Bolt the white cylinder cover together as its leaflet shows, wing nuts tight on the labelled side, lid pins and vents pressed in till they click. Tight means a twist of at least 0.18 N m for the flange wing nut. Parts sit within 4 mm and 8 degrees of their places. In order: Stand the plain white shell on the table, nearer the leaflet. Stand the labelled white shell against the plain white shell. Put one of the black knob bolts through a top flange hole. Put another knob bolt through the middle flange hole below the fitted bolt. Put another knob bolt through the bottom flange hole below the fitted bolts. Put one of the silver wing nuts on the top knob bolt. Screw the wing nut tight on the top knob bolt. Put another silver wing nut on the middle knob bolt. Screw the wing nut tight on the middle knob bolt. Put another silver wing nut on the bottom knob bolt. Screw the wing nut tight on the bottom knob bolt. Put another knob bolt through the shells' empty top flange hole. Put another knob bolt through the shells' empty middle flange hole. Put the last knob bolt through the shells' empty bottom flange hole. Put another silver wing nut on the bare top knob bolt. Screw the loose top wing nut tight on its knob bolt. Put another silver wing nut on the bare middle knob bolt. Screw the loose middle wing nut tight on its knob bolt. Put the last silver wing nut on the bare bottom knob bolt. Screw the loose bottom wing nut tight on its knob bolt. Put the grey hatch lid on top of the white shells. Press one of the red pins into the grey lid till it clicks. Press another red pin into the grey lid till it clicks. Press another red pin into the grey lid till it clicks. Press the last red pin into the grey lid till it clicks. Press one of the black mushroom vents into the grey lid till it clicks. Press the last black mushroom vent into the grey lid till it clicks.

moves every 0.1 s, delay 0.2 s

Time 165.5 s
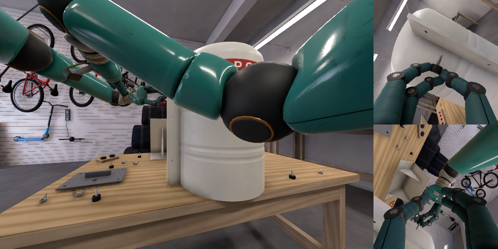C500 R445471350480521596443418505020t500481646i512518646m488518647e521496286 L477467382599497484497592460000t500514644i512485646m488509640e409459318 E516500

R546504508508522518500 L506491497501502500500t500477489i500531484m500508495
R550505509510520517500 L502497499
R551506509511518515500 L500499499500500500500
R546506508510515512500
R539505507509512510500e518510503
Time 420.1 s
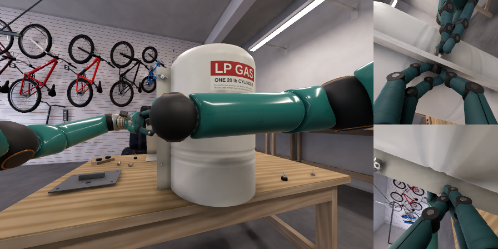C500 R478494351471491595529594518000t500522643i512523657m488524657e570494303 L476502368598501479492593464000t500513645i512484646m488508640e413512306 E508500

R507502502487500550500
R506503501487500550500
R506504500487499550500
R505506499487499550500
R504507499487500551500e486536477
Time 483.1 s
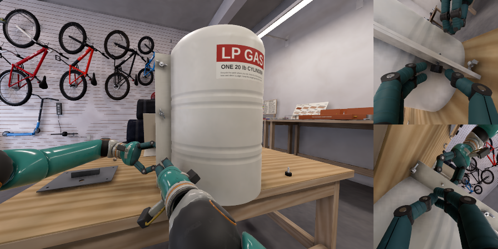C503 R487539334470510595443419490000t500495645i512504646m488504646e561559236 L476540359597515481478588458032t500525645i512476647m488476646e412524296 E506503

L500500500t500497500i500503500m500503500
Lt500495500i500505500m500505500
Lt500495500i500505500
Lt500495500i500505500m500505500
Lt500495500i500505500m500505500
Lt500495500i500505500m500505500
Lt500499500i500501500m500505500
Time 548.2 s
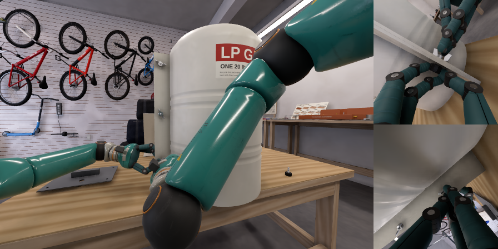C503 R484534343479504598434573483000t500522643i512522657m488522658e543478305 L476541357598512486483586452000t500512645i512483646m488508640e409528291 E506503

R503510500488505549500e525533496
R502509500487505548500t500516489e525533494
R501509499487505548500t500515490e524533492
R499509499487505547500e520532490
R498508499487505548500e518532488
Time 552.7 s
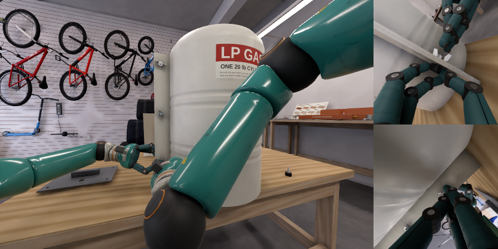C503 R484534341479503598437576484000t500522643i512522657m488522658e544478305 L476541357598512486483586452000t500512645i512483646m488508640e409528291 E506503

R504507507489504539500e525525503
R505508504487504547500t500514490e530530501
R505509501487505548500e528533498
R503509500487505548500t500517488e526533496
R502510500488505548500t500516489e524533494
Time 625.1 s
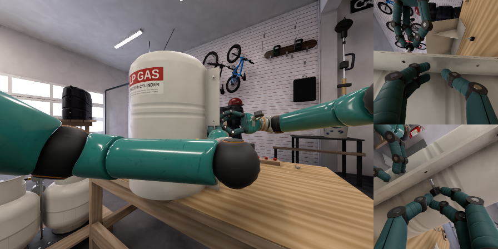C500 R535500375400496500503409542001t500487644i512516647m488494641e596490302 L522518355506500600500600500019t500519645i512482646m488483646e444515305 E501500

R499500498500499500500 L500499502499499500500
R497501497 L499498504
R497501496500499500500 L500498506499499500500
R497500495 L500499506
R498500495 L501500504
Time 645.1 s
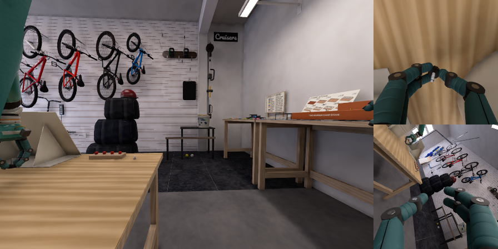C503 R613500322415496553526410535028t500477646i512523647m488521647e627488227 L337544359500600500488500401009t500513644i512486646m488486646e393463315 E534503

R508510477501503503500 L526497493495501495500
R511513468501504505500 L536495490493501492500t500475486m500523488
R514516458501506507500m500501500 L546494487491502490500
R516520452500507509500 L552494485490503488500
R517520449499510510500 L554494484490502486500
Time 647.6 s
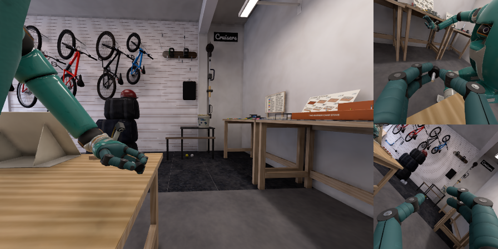C503 R632521268459479589568429515040t500471646i512528647m488528647e629481169 L472531321584518449455472415010t500513644i512487646m488486646e399457318 E534503

L555495484499496494500
L556495484500496495500e507532511
L555496484500496496500
L555495484501495497500
L555495484501494498500
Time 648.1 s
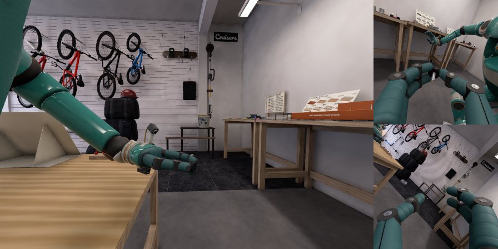C503 R632521268459479589568429515040t500471646i512528647m488528647e629481169 L503528312589504454456476413010t500513644i512487646m488486646e399474322 E534503

L556495484502494499500
L556496483503494500500
L555496484503494502500
L555495484503493503500
L556495484504493503500
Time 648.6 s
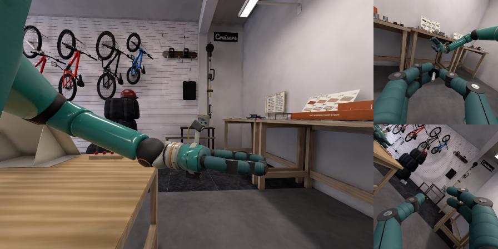C503 R632521268459479589568429515040t500471646i512528647m488528647e629481169 L535525303593501462463479409010t500513644i512487646m488486646e411497329 E534503

L556495485505493504500
L557495484505493505500
L557495484505492506500e565526499
L556495484505492507500
L556495484506492507500
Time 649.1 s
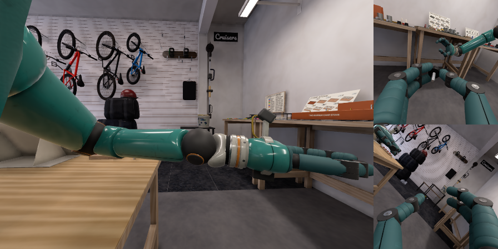C503 R632521268459479589568429515040t500471646i512528647m488528647e629481169 L566522293596509473475484404010t500513644i512487646m488486646e438517332 E534503

L557496484506492508500e572504488
L558495484506492509500e574494486
L558495483507492509500e573487482
L556495483507492510500e569482478
L550496485507493509500e560478476
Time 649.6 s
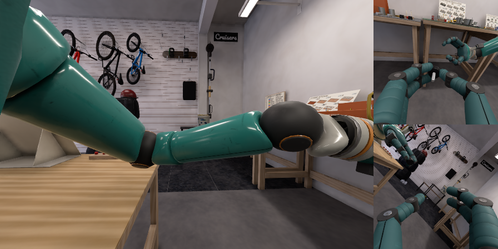C503 R632521268459479589568429515040t500471646i512528647m488528647e629481169 L597519285596524488490492401010t500513644i512487646m488487646e477522327 E534503

L541497488506494508500e548479477
L530498492504495506500e534483482
L519499495503496504500
L509499498
hold
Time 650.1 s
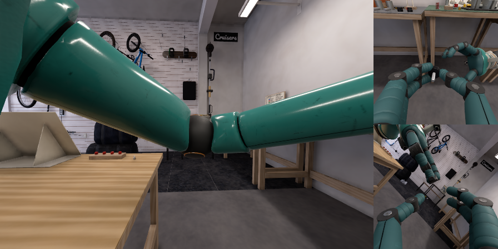C503 R632521268459479589568429515040t500471646i512528647m488528647e629481169 L621516277592539502502502400010t500513644i512487646m488487646e506511316 E534503

hold
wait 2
B499500501
B496497509
B490491524
B483485541
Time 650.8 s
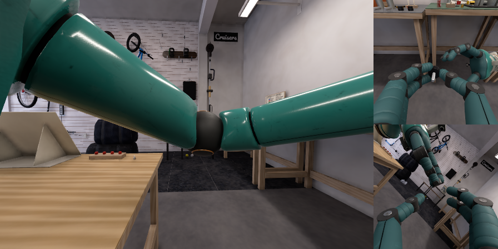C503 R632521268459479589568429515040t500471646i512528647m488528647e629481169 L623516277592540505503504400010t500513644i512487646m488487646e509510314 E534503

B477480554
B474476563
B473474566
B473475565
B476478558
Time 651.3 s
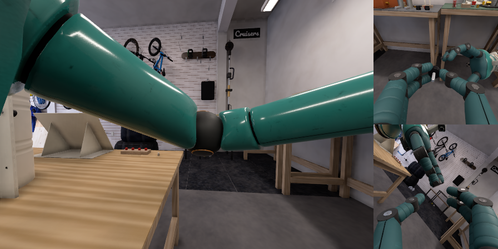C503 R632521268459479589568428515040t500471646i512528647m488528647e629481169 L623516277592540505503504400010t500513644i512487646m488487646e509510314 E534503

B481482547
Lt500475488i500524487 B487488533
B494495516
R500500501 B499501505
B501505506
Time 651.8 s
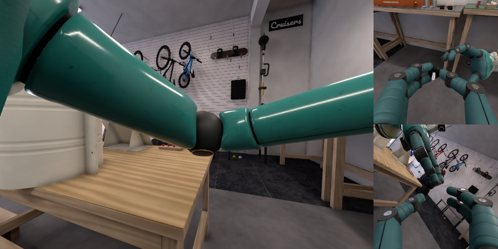C503 R632521268459479589568429515040t500471646i512528647m488528647e629481170 L623516277592540505503504400010t500514644i512487646m488487645e509510314 E534503

B501509513
B501512521
B501516527
B501520533
B501523538
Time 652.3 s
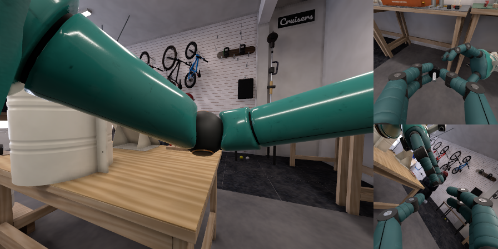C503 R632521268459479589568429515040t500471646i512528647m488528647e629481170 L623516277592540505504504400010t500514645i512487645m488487645e509510314 E534503

B501526543
B501529548
B501531552
B502533555
Lt500474486i500523488m500522489 B502535558
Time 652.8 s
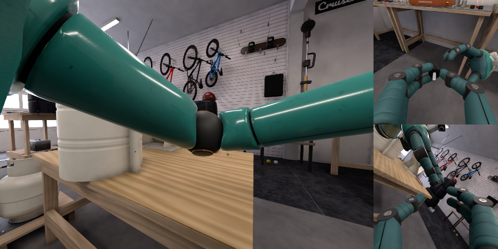C503 R632521268459479589568429515040t500471646i512528647m488528647e629481170 L623516277592540505503504400010t500514645i512487645m488487645e509510314 E534503

B501537560
B501538562
B501537562
B501537563
B502537562
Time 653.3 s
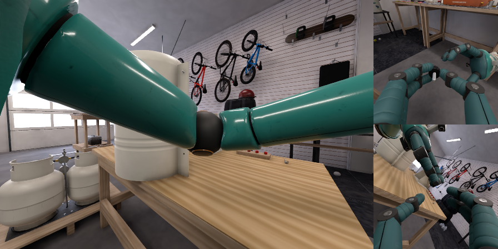C503 R632521268458479589568429515040t500471646i512528647m488528647e629481169 L623516277592540505503504400010t500514645i512487645m488487645e509510314 E534503

B502537560
B501536559
B501533556
B501531552
B502529548
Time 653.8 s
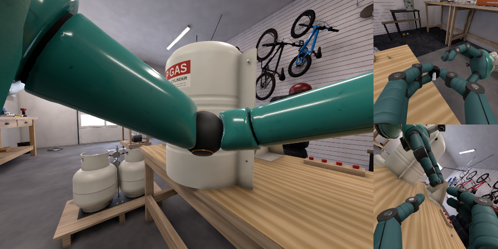C503 R632521268459479589568429515040t500471646i512528647m488528647e629481169 L623516277592540504503504400010t500514645i512487645m488487645e509510314 E534503

B502526543
B501523538
B501520532
B501516527
B501512521
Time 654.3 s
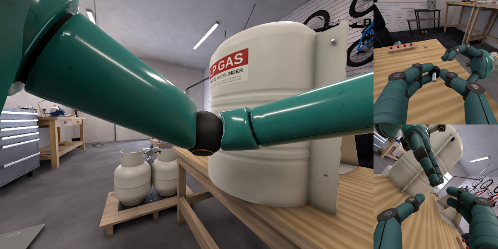C503 R632521268459479589568429515040t500471646i512528647m488528647e629481169 L623516277592540504503504400010t500514645i512487645m488487645e509510314 E534503

B501509515
B501505508
hold
hold
hold
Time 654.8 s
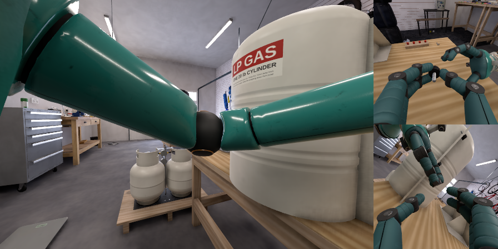C503 R632521268459479589568429515040t500471646i512528647m488528647e629481169 L623516277592540504503504400010t500514645i512487645m488487645e509510314 E534503

hold
hold
E494499
E472499
E439500
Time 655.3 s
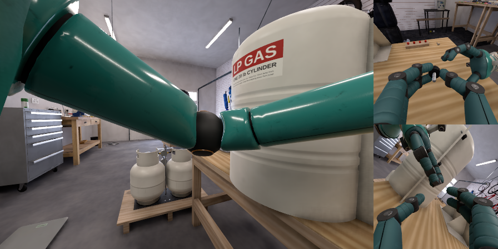C503 R632521268459479589568429515040t500471646i512528647m488528647e629481170 L623516277592540505504504400010t500514645i512487645m488487645e509510314 E534503

E407500
E386500
E381500
E396500
E426500
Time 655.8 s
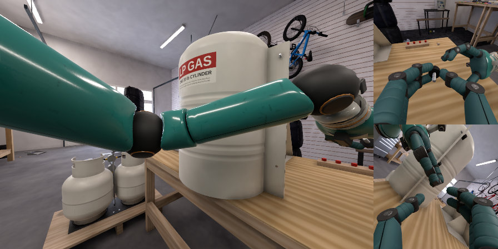C503 R604521317427479565556429541040t500471646i512528647m488528647e641481226 L592516322582540541543504410010t500514645i512487645m488487645e473510310 E511503

hold
hold
hold
hold
hold
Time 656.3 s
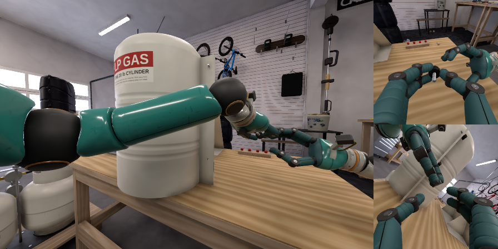C503 R569521345410479538540429557040t500471646i512528647m488528647e633481270 L557516346565540565570504428010t500514645i512487645m488487645e447510297 E492503

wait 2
R497499502501499501500t500503499i500497499m500498499
R493497503502498502500t500507499i500494499m500494499
R489495505504496502500t500503499i500497499m500497499
R487494507504496502500t500499500i500501500m500500501
R486495507503497502500t500497501m500502501
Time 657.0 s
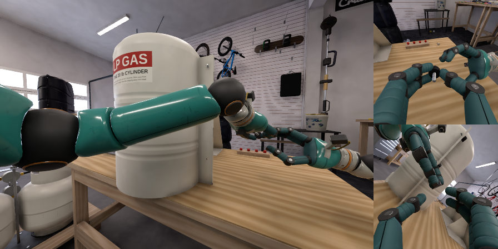C503 R567520346409477535540428557032t500475645i512524646m488525646e633483271 L557516346565540565570504428010t500514645i512487645m488487645e447510296 E492503

R487496505t500498501
R490497503
R493498502
R496499501
hold
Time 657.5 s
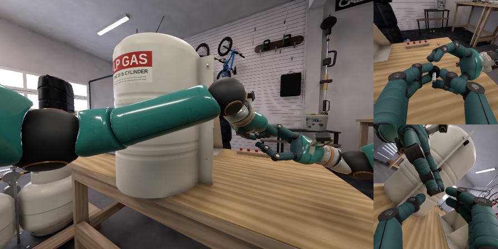C503 R560518349409474531540427555036t500473646i512526646m488526647e631487274 L557516346565540565570504428010t500514645i512487645m488487645e447510296 E492503

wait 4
R501500500
hold
hold
hold
Rt500505500i500496501m500494500
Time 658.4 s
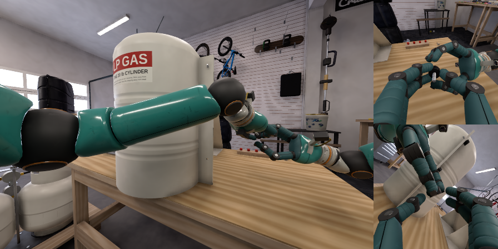C503 R560518349409474531540427555036t500473646i512526646m488526647e631487274 L557516346565540565570504428010t500514645i512487645m488487645e447510296 E492503

hold
Rt500505500i500495500m500494500
Rt500505500i500494500m500494500
Rt500505500i500494500m500494500 Lt500473485i500522489m500521490
Rt500505500i500494500m500494500
Rt500505500i500494500m500494500
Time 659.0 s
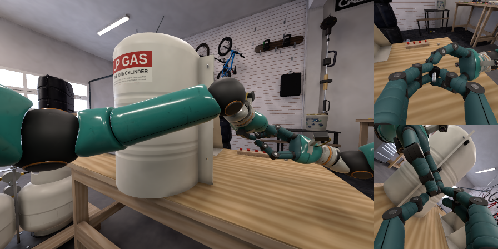C503 R560518349409474531540427555022t500480646i512520647m488518647e631487274 L557516346565540565570504428010t500514645i512487645m488487645e447510296 E492503

Rt500505500i500493499m500494500
Rt500501500i500492499m500494500
R500500500i500497498m500494499
Rt500500499m500494499
Rt500515494i500488495m500492496
